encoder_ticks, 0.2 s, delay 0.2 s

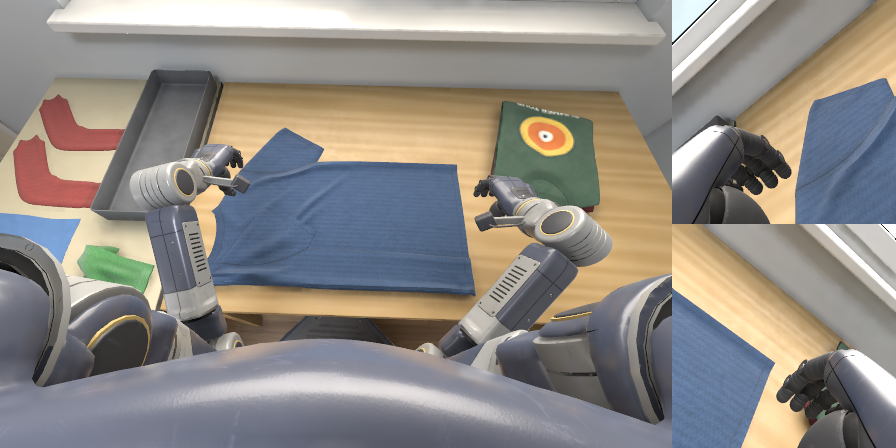R joints 73 -8 -36 121 22 -78 -35, 401 -310 135, 15 0 -99, 99 0 15, 56, tips 15 11 125, 21 82 125, 4 83 125, -13 83 122, -27 85 109. L joints -7 -1 23 117 13 -72 -16, 450 262 137, 15 0 -99, -99 1 -15, 56, tips 15 -11 124, 21 -82 125, 4 -82 125, -13 -83 122, -27 -85 109. Torso joints 612. Base. Head 3 66. Camera 92 3 691, 41 2 -91, 5 -100 0
2874,1956,1635,3430,2299,1166,1645,56,15,11,125,21,82,125,4,83,125,-13,83,122,-27,85,109,1971,2037,2313,3383,2197,1227,1868,56,15,-11,124,21,-82,125,4,-82,125,-13,-83,122,-27,-85,109,612,0,0,2048,2082,2794

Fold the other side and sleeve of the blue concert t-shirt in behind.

2794,2116,1559,3302,2269,1221,1822,55,16,12,125,21,81,125,4,82,125,-13,82,122,-27,85,109,1946,2219,2275,3187,2089,1242,1906,55,15,-12,124,21,-82,125,4,-82,125,-13,-83,122,-27,-84,109,612,0,0,2048,2082,2794
